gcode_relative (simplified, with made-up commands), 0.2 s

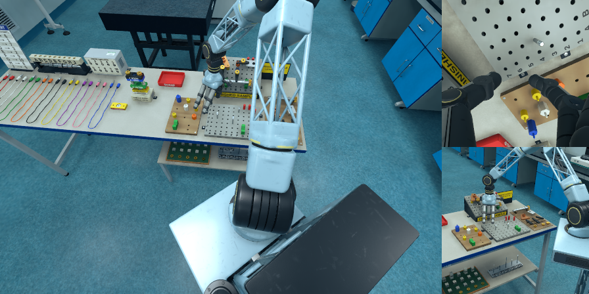R 684 -247 106, -2 5 -100, -35 94 5, 43, tips 0 -35 175, 30 125 157, 0 32 178, -30 122 160. Camera -3 165 875, 44 -29 -85, -55 -83 0

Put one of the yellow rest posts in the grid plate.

G91 G1 X28.0 Y43.2 Z-3.3 A0.0 B0.0 C0.0 S42.9
